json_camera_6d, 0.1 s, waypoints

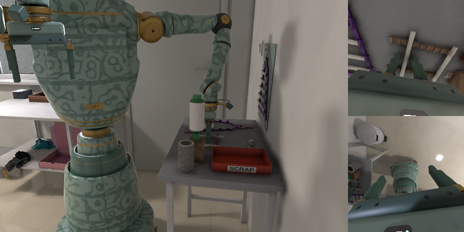R -313 -98 587, 1 95 30, -94 11 -33, 110. L 151 84 1057, 0 96 29, -19 29 -94, 33. Base. Camera 416, -1 -96 -30
{"right": {"position": [-0.313, -0.098, 0.587], "rotation": [0.347, 0.278, -0.896, -0.938, 0.111, -0.329], "gripper": 0.110}, "left": {"position": [0.151, 0.084, 1.057], "rotation": [0.983, 0.052, -0.178, -0.185, 0.288, -0.940], "gripper": 0.033}, "base": [0.000, 0.000, 0.000]}

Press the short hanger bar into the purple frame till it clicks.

{"right": {"position": [-0.313, -0.098, 0.587], "rotation": [0.347, 0.275, -0.897, -0.938, 0.112, -0.328], "gripper": 0.110}, "left": {"position": [0.151, 0.085, 1.057], "rotation": [0.982, 0.053, -0.182, -0.190, 0.293, -0.937], "gripper": 0.033}, "base": [0.000, 0.000, -0.001]}
